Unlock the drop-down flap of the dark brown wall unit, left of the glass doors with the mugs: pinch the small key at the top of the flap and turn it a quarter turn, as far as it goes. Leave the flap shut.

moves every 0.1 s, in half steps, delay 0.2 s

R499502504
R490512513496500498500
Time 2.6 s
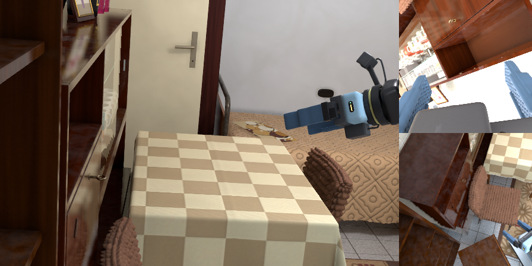C516 R549567518420541544444474422094e669513571

R476528529489500493500
R462544548481500490500
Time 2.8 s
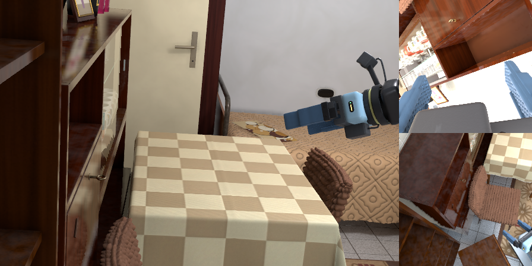C516 R549567518420541544444474422094e669513571

R452556562475500487500
R445562568473500487500
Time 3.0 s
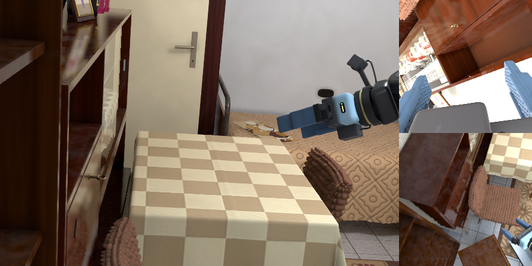C516 R546570522422546542442472423094e669513572

R445562570473502489500
R445562570473502493500
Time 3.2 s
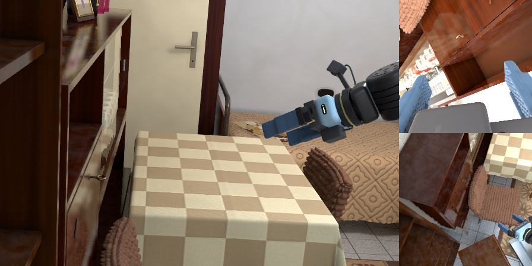C516 R540577529424553537441467426094e669513572

R443560569470504494500
R443560569470504496500
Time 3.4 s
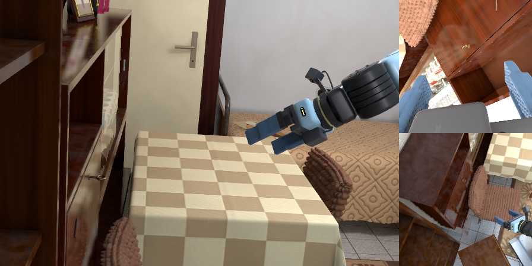C516 R536581534426558533439464429094e668513572

R443560567472504498500
R441560567472504500500
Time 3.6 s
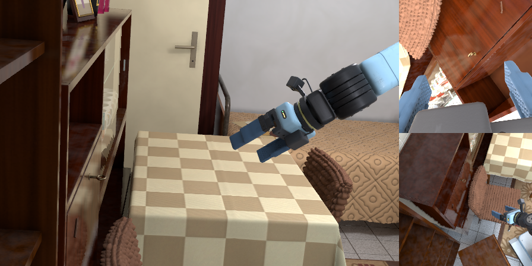C516 R528589543428564526437456436094e666513571

R439558567471506502500
R439556567473506507500
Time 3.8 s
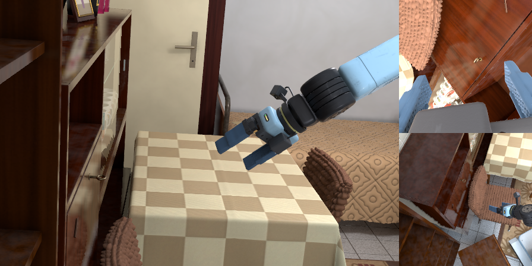C516 R522596551429567521436450442094e662513569

R439556565473504509500
R451546554479504507500
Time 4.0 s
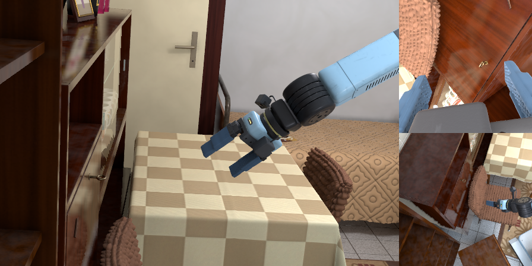C516 R515602558428568515435443449094e657513566

R467528536487502506500
R479516520491502505500
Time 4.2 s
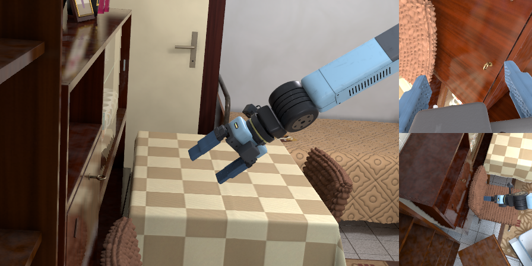C516 R509607565426567510437436456094e650514563

R482514518493502505500
R482518516493502505500
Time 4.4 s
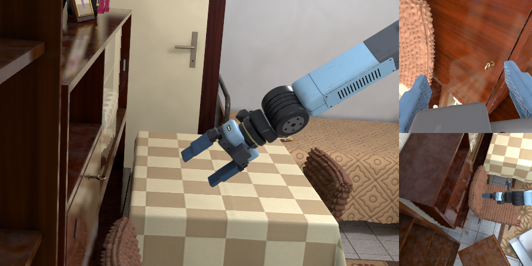C516 R506609567425566508438433459094e646514562

R484518518493500505500
R484516518494500503500
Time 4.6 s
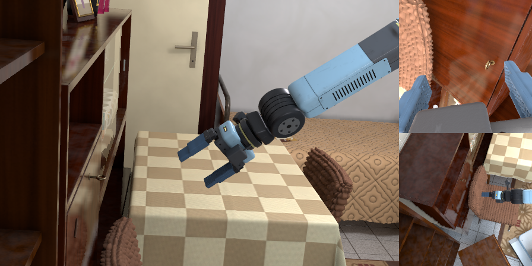C516 R504611569424564507439431461094e643515562

R481516522491502505500
R473520525489502509500
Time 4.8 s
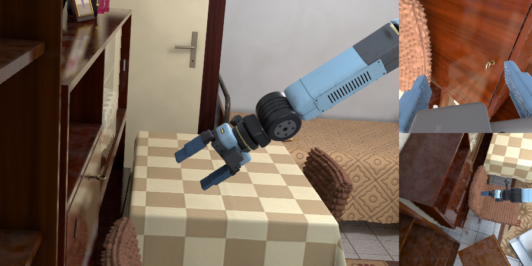C516 R502612571423563505440429463094e641515562

R468526528489502511500e461508523
R464528532489502511500e457512525
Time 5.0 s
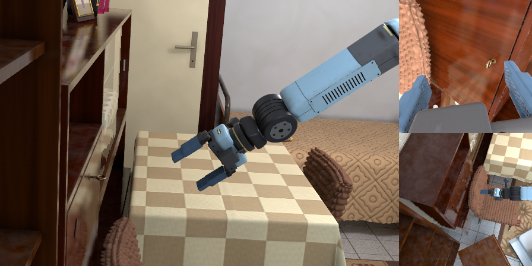C516 R500614573421561504441427466094e638516564

R459528535486502514500
R448534544481502522500
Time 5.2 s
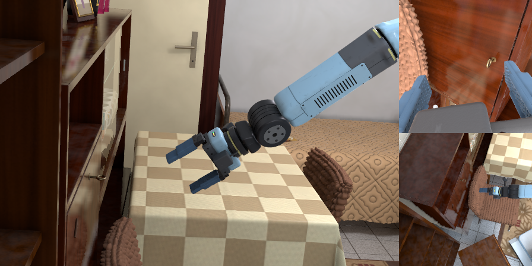C516 R496617577419558502444423470094e634517567

R437538550478504527500
R435534548480504530500
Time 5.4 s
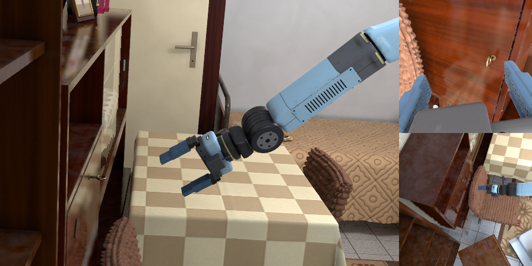C516 R493618579417555500447420473094e628518569

R440526541484504532500
R445520533484504534500
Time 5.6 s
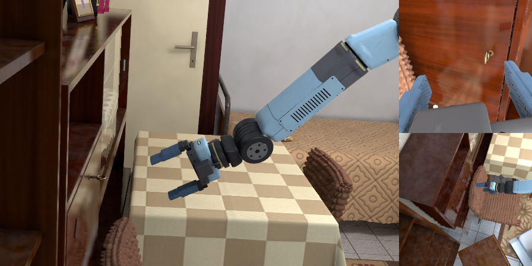C516 R484623586410544497457411482094e619522572

R448516528486504534500
R453510522487502537500
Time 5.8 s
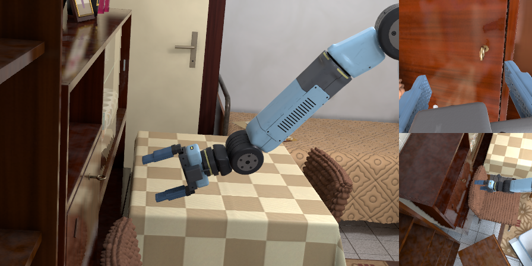C516 R478626590406533496468406488094e610526575

R460506513490502535500
R469500508490504529500
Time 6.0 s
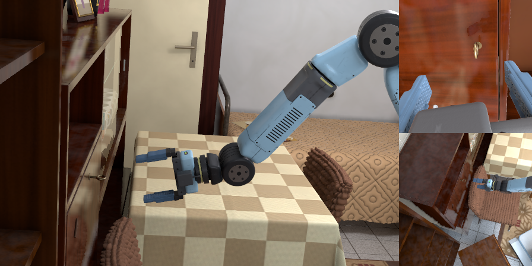C516 R472627592402520495480402494094e602530577

R479498503493502521500
hold
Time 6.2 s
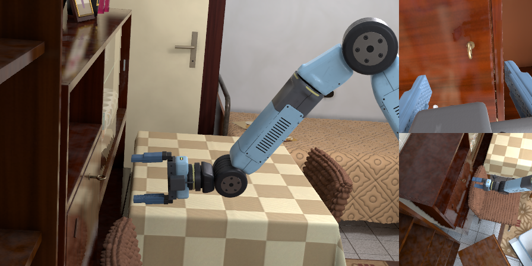C516 R469627594401510495490401497094e594535579

R498502502499500504500
hold
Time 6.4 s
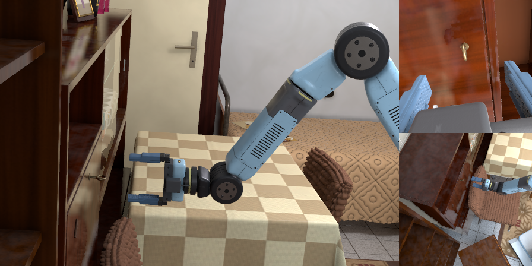C516 R466627594400501496499400500094e590538580

hold
hold
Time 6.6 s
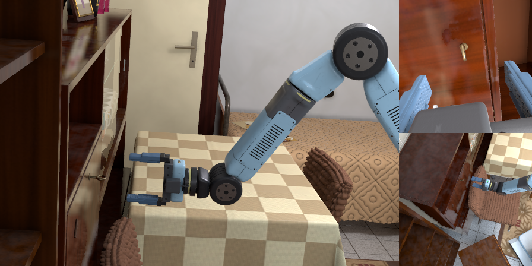C516 R466627594400500496500400500094e590539580

hold
hold
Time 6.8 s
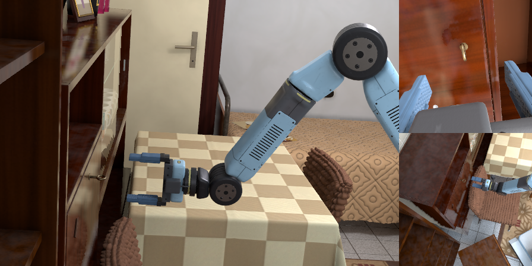C516 R466627594400500496500400500094e590539580

R498504502
hold
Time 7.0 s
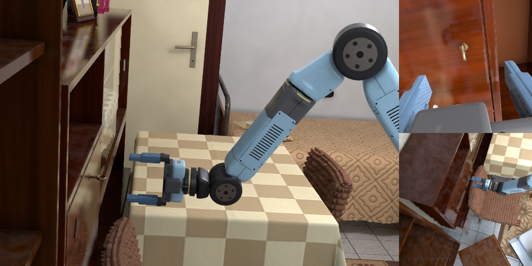C516 R466627594400500496500400500094e590539580

hold
R502502500
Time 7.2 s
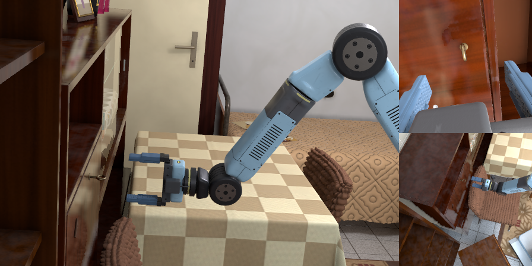C516 R466627594400500496500400500094e589539580

R500502500500500500460
R482502498500500500460
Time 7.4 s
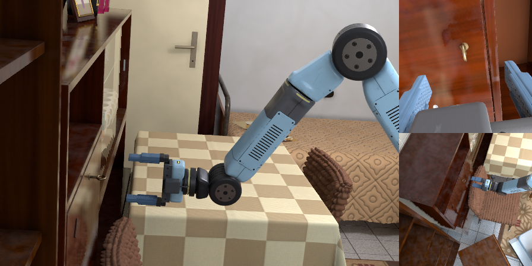C516 R466627594400500496500400500094e589539580

R459502493500500500460
R441504488500500500460
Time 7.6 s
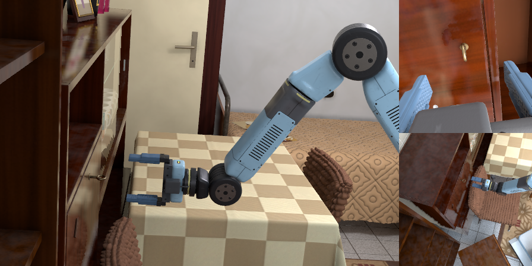C516 R466627594400500496500400500088e589539580

R433504489500500500460
R437504492500500500460
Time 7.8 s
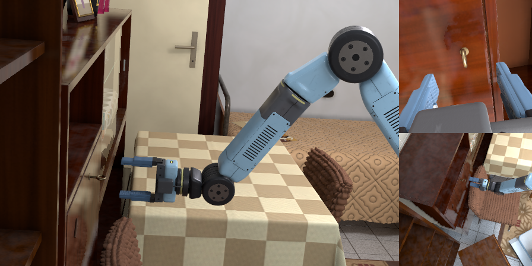C516 R460627593400500496500400500070e587540580

R450502496500500500468
R468502498
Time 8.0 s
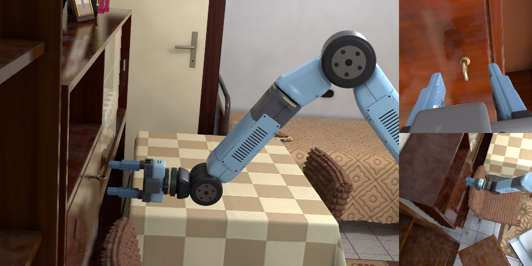C516 R454627592400500496500400500056e584543579

R480502499
hold
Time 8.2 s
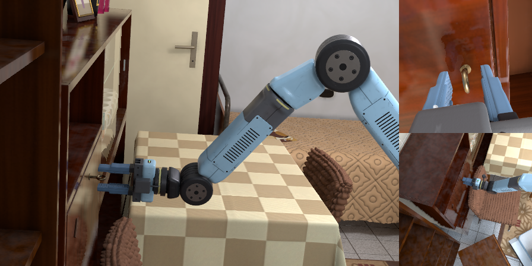C516 R448627591400500496500400500034e581546579

R498502500
hold
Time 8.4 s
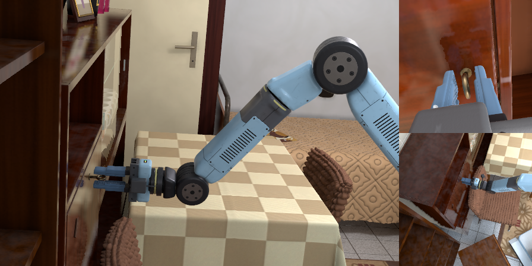C516 R446627591400500496500400500024e580547579

hold
R500502502500500500476
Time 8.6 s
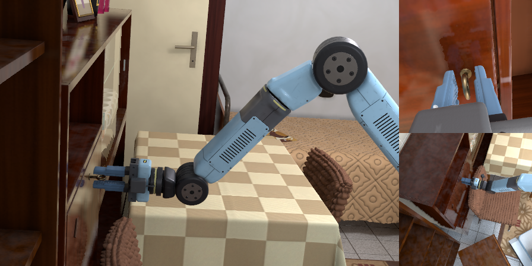C516 R446627591400500496500400500024e579547579

hold
hold
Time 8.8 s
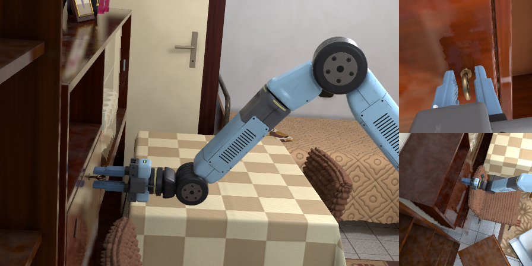C516 R446627591400500496500400500024e579547579

hold
hold
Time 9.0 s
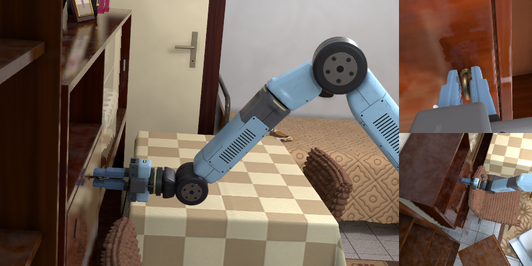C516 R446627591400500496500400500015e579547579

hold
hold
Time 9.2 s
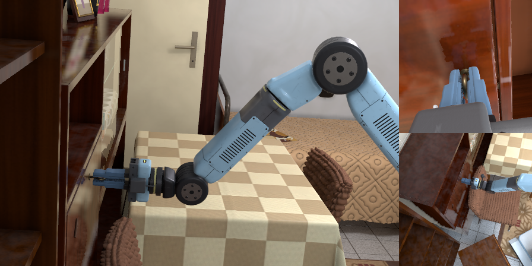C516 R446627591400500496500400500010e579547579

R500502500492500499500
R500502500480500499500
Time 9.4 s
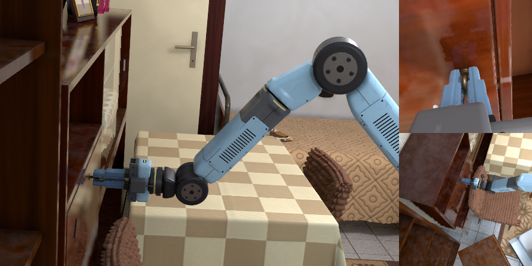C516 R446627591400500496500400500010e579547579

R500502500460500499500
R500502500438500496500
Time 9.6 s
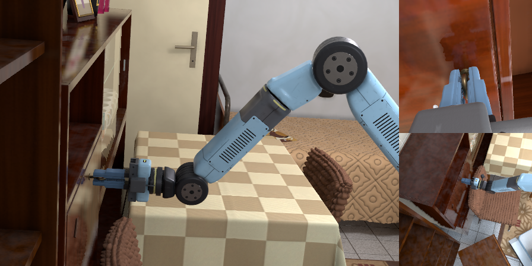C516 R446627591400500496500400504010e579547580

R500502500420500496500
R500502500406500496500
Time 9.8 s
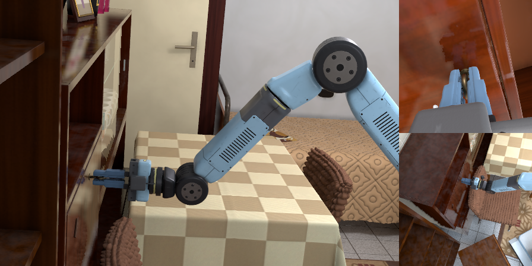C516 R446627591400500496499402522010e580547582

R500502500400500495500
R500502500398500497500
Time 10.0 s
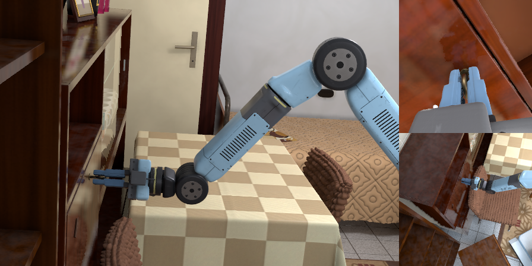C516 R446627591400500496498414552010e581547586

R500502500408500496500
R500502500422498498500
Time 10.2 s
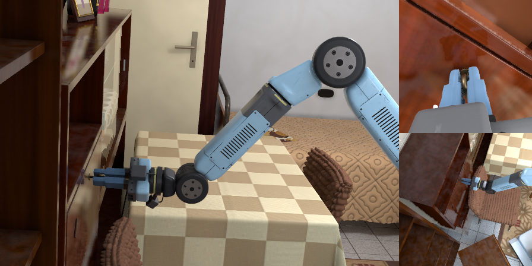C516 R446627591400500497497440580010e582548593

R500502500438498498500
R500502500454500500500
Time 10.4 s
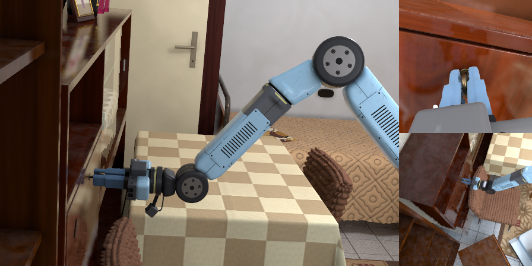C516 R446627591400501497497463593010e583549599

R500502500470500500500
R500502500482500500500
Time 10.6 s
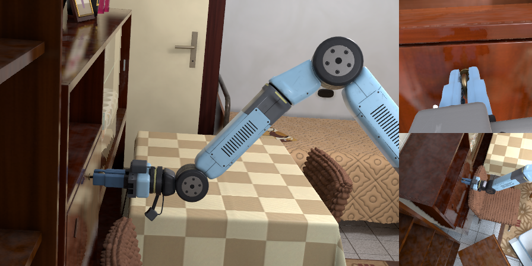C516 R446627591400501496496490599010e584550604

R500502500492500501500
hold
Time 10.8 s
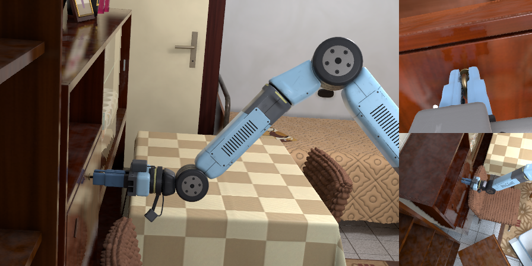C516 R446627591400501496496499600010e584551606

hold
R500502500496498501530
